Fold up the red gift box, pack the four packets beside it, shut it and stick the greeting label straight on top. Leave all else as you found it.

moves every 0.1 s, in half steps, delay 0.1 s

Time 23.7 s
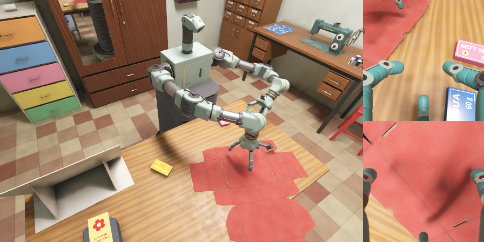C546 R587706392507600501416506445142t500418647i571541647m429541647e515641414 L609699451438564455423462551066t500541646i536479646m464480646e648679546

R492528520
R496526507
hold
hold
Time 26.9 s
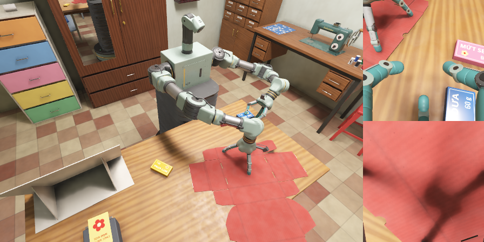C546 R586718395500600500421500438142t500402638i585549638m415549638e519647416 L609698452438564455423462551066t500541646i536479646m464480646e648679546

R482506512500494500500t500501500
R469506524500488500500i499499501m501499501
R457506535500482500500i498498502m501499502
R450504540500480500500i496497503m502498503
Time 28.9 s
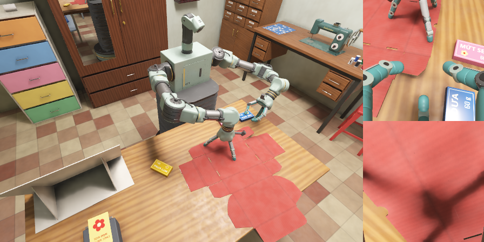C546 R563718413500600500447500415142t500401637i586549638m412550637e495641405 L609698452438564455423462551066t500541646i536479646m464480646e648679546

R503454493505502497500 L498534455500512500500
R516442480516506488500i502503497m501500501 L498540449500514500500
R530444462528512477500 L498532457500512500500
R535458457531512474500
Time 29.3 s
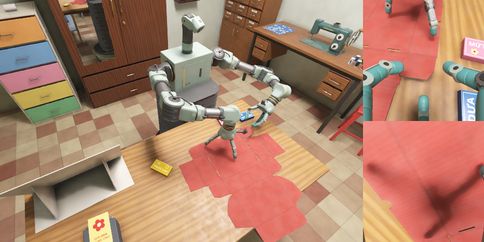C546 R565712412503600504445505416142t500403638i582546640m414550638e494639405 L609704445435564459427461556066t500541646i536479646m464480646e647681539

R523476468522510480500i502501499 L498506490
R511490485
hold
hold
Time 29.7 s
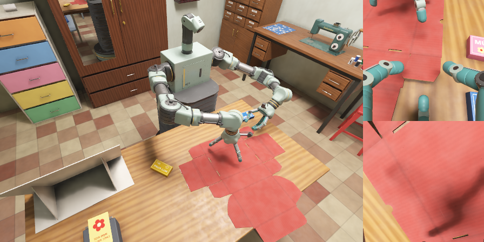C546 R569708407514598516442521421142t500403638i585549638m415550639e491642404 L609706443434564460428461557066t500541646i536479646m464480646e646682536

hold
R527486467522510480500 L500498500
R555476434544518461500 L501498498
R570470412557524452500
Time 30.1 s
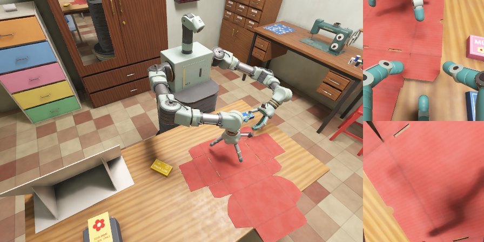C546 R572707405518596521442527424142t500403638i585549638m415550639e491643404 L609706443434564460428461557066t500541646i536479646m464480646e646682536

R563474420553522453500
R548478442541518464500 L498498500
R534482461529514473500
R518488479517508484500
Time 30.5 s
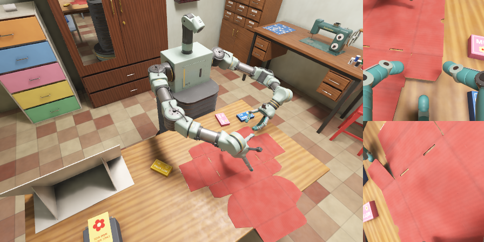C546 R583703393544579543444561444142t500403638i585549638m415550639e496653405 L610706442434564460428461557066t500541646i536479646m464480646e646682535

hold
R500498498501502498500
hold
hold
hold
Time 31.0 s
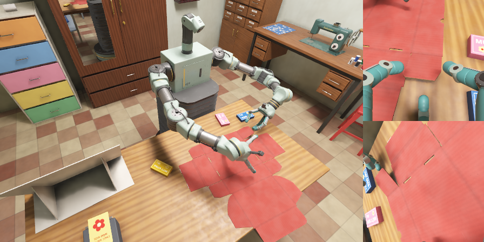C546 R585702391549574546446567449142t500403638i585549638m415550639e499656406 L610706443434564460428461557066t500541646i536479646m464480646e646682535

Rt500504503i489494507m505496503
Rt500512507i488493507m504497503
Rt500510506i484491509m515491509
Rt500518509i483491508m516490509
Rt500514506i483491506m516490508
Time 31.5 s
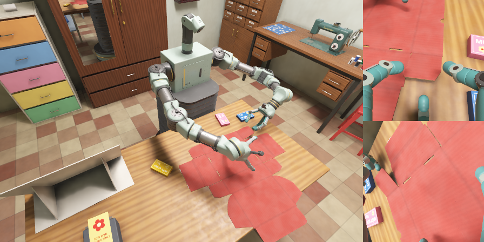C546 R585702391549574546446567449142t500412643i574542645m421546643e499656406 L610706443434564460428461557066t500541646i536479646m464480646e646682535

Ri486492504m511493504
Rt500506502i490494502m508495502
Rt500506502i492495501m507496502
Rt500507501i493496500m507496501
